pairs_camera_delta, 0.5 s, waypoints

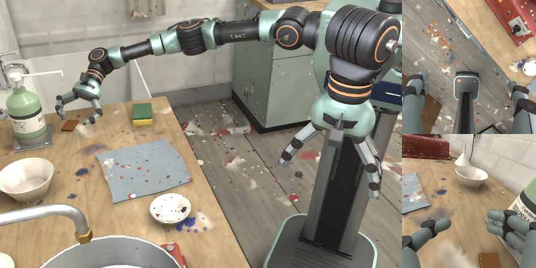R -390 -42 1189, -25 85 -47, -96 -29 0, 53, tips 0 -36 133, 12 35 134, -12 35 134. L 211 63 645, 0 82 58, -89 -26 38, 126, tips 0 75 145, 12 -74 147, -12 -74 147. Camera 716, 0 -82 -57

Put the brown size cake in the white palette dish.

R: position x=-43 y=-6 z=+70 rotation rx=+7.2 ry=+18.3 rz=+4.0 grip=+1 thumb thumb_x=+0 thumb_y=+0 thumb_z=+1 index index_x=+0 index_y=+0 index_z=+0 middle middle_x=+0 middle_y=+0 middle_z=+0 | L: position x=+0 y=+0 z=+0 rotation rx=+0.0 ry=+0.0 rz=+0.1
